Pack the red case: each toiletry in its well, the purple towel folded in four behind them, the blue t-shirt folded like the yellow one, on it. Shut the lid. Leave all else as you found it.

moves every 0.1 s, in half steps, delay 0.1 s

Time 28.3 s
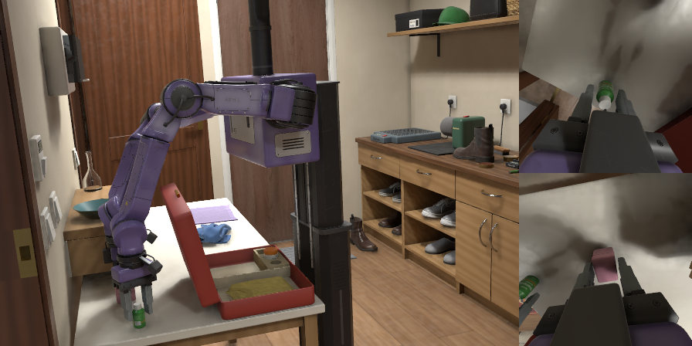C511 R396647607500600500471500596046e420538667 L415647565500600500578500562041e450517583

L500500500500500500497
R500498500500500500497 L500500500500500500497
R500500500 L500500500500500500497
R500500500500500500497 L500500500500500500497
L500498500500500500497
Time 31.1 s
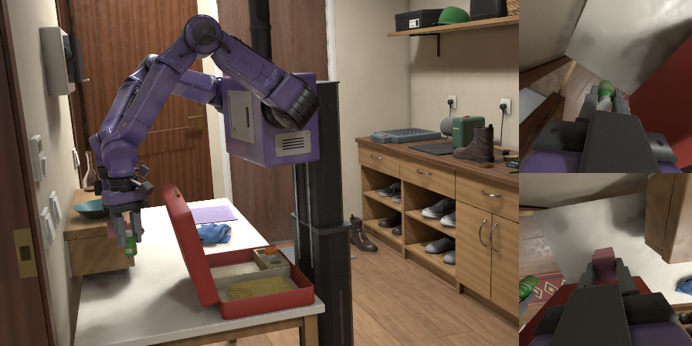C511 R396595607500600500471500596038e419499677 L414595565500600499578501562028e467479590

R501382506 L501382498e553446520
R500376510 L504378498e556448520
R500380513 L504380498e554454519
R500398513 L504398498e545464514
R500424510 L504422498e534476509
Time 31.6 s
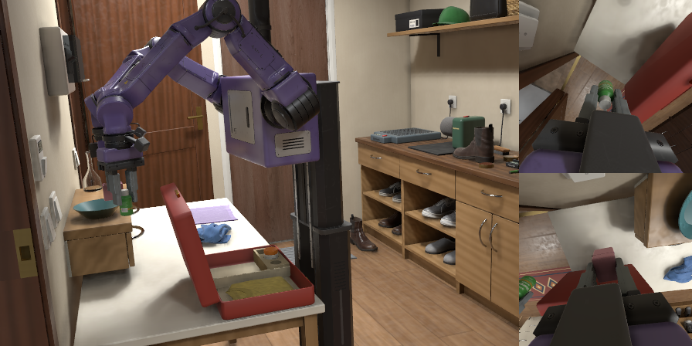C511 R396570609500600500471500596038e422487684 L415570565500600499578501562028e478469595

R501456506 L501456498e519486505
R499480502 L501480498e509494502
hold
L500500500
hold
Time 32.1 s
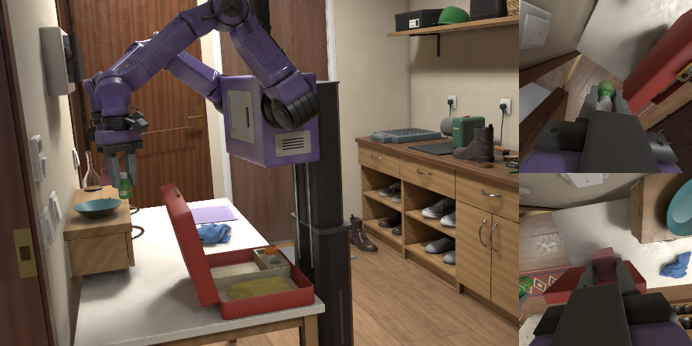C511 R396564609500600500471500596038e423485685 L415564564500600500578500562028e481467595

hold
B497500499
B489500497
B478500494
B466500490
B455501486
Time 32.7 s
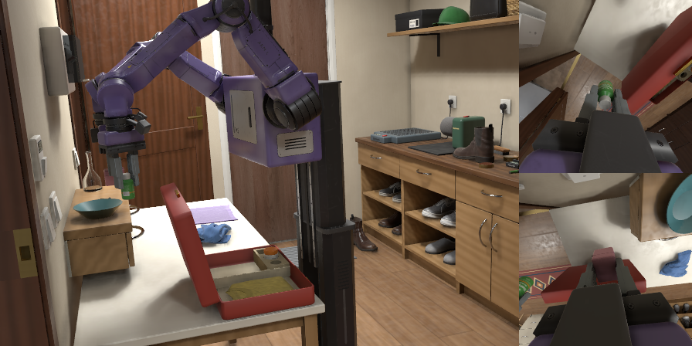C511 R400565612501600500472500596038e431485689 L419565567500600500579500561028e488467599

B447501483
B440501483
B436501483
B434501481
B434501481
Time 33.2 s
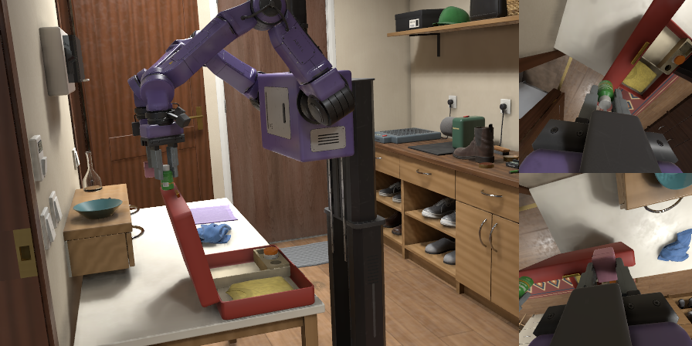C511 R427565631500600500478500598038e463485706 L443565585500600500583500556028e514467612

B436501482
B441501483
B448501485
B456501488
B466501491
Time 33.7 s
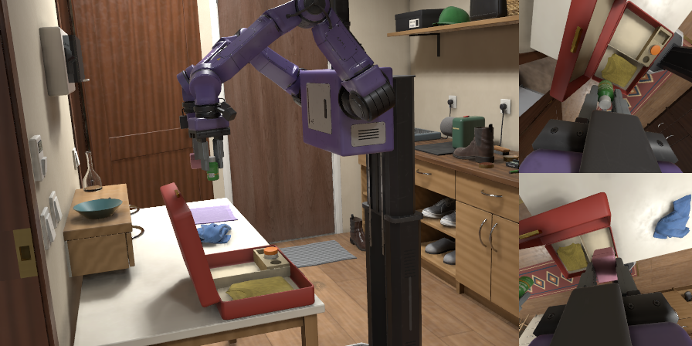C511 R455564648500600500484500599038e494485720 L468564601500600499586501551028e539467623

B478500495
L494502498501500498500 B490500499
hold
hold
hold
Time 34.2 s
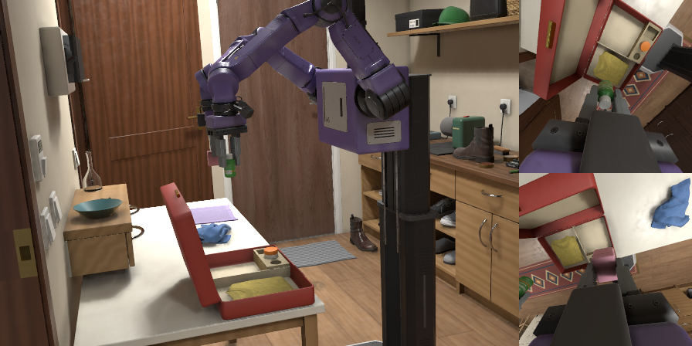C511 R462564651500600500486500599038e500485722 L474564604500600500587500550028e544467624

hold
hold
hold
hold
hold
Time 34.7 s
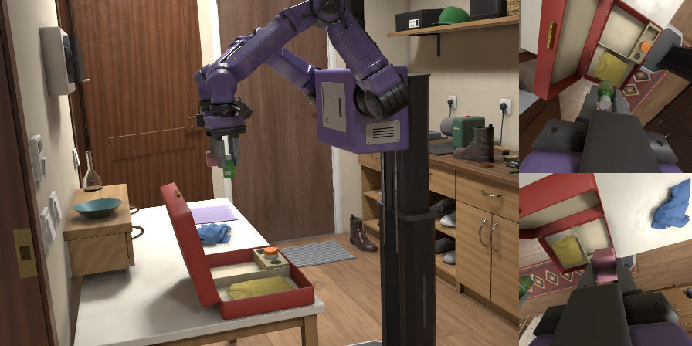C511 R462564651500600500486500599038e500485722 L474564604500600500587500550028e543467624

R504508501 L503506500
R513518503500498500500 L510512498500502500500
R523536506 L519524495
R532554508500496500500 L526536490500504500500
R542574511500494500500 L533550488500506500500
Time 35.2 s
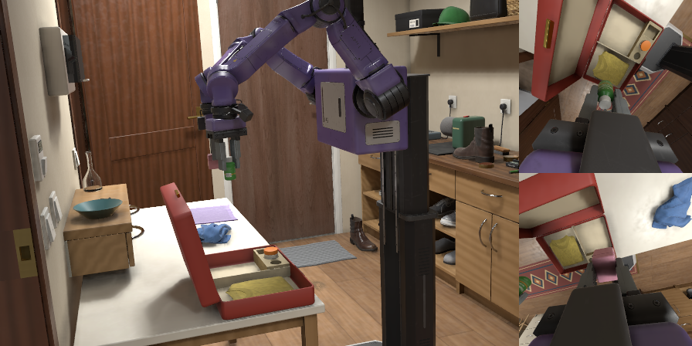C511 R464568652500600500485500599038e499485722 L476567603500600500587500549028e543467623

R548586514500494500500 L539558488500506500500
R554598516500492500500e491514495 L544566487500508500500
R560604518500492500500e490520490 L547570487500508500500
R563610518500492500500e490524481 L550574487500508500500
R561612517500494500500e493526474 L549574488500508500500
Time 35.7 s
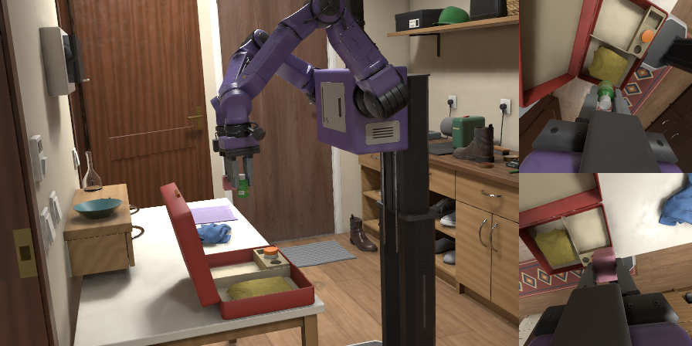C511 R475588655500600500480500598038e498488720 L485581600500600500590500544028e542468620

R560610515498494499500 L546572488500510500500
R554604513 L542568490500510500500
R547594512500496500500 L538560495500508500500
R540584512 L533554498500508500500
R533576507500498500500 L527546502499508502500
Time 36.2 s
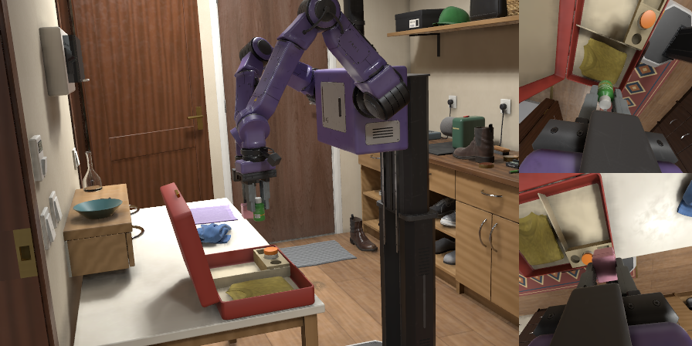C511 R487611658500600500476500597038e498495712 L494596598500600500592499538028e538472614

R527570504e498538470 L523542503500510500500
R524566499e493544476 L520538504500510500500
R523564498e488550483 L519536505500510500500
R519558495e487548487 L516534506500510500500
R519552495e486548491 L515528504500510500500
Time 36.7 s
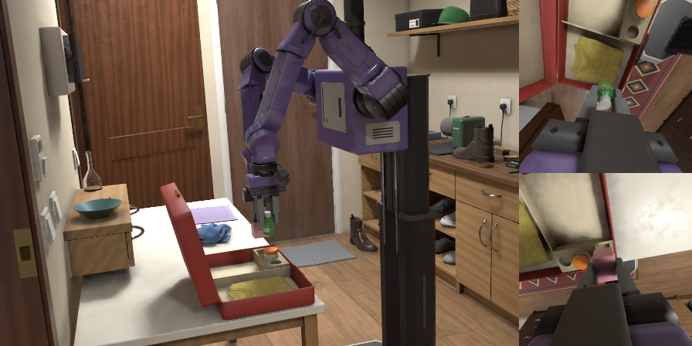C511 R492626658500600500476500597038e496504707 L498604599500600500595500532028e535475612

R515540494e488540495 L512522505500508500500
R511528496e491530498 L509514502500506500500
R505516497e494518501 L506508502
hold
hold
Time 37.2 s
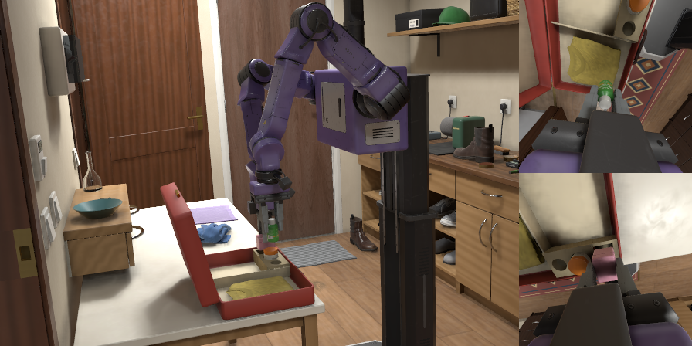C511 R495634657500600500476500597038e494511706 L500608599500600500596500527028e533477610

L500500500
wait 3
R499502502e492510506
R499506502e488514511
R499508502e488516511
R500512500e492516506
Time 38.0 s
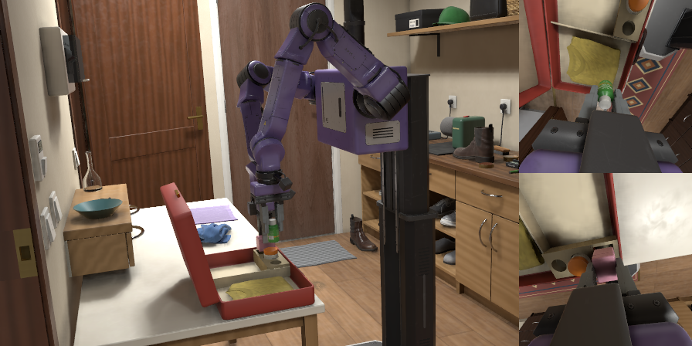C511 R495634657500600500475500597038e493513707 L501609599500600500596500527028e533477610

R500516500
R500520500
R500524500e494526501
R500522500e492524506
R500516500e491524508
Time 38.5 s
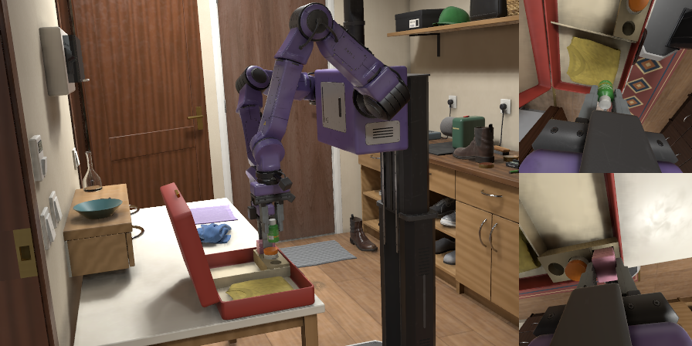C511 R494638657500600500475500597038e492517708 L500609599500600500596500527028e533477610

R500510500e495512506
R500504500e497506503
Re499502502
hold
hold
